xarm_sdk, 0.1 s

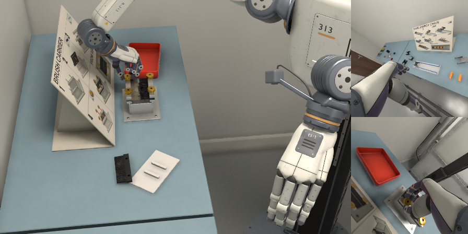R 153 -649 958, 0 1 -100, -82 57 0, 17, tips 15 29 124, 24 62 125, 5 61 125, -10 42 56, -22 41 51. L 630 67 1285, 0 0 -100, -100 0 0, 96, tips 15 12 123, 21 -106 124, 4 -106 125, -13 -107 122, -28 -104 102. Camera 1237 217 1998, -63 -40 -66, -52 85 -1
right.set_servo_cartesian([153.2, -648.8, 958.2, -180.0, 0.4, -124.6])
right.set_gripper_position(152)
right.move_thumb(15.1, 29.3, 124.3)
right.move_index(23.8, 61.6, 124.8)
right.move_middle(5.5, 61.4, 124.7)
right.move_ring(-10.3, 42.0, 56.2)
right.move_little(-21.7, 41.4, 51.1)
left.set_servo_cartesian([629.8, 67.3, 1284.5, 179.9, 0.1, -89.9])
left.set_gripper_position(850)
left.move_thumb(15.1, 12.0, 123.1)
left.move_index(21.1, -105.7, 124.2)
left.move_middle(4.0, -106.2, 125.3)
left.move_ring(-12.5, -106.9, 121.5)
left.move_little(-28.1, -104.4, 102.2)

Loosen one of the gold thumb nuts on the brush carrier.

right.set_servo_cartesian([153.2, -647.8, 959.2, -179.9, 0.1, -96.1])
right.set_gripper_position(19)
right.move_thumb(15.4, 42.8, 120.3)
right.move_index(22.8, 56.5, 123.3)
right.move_middle(5.9, 55.8, 122.6)
right.move_ring(-10.0, 41.6, 56.7)
right.move_little(-21.2, 41.3, 51.2)
left.set_servo_cartesian([629.4, 67.8, 1284.8, 180.0, 0.0, -89.9])
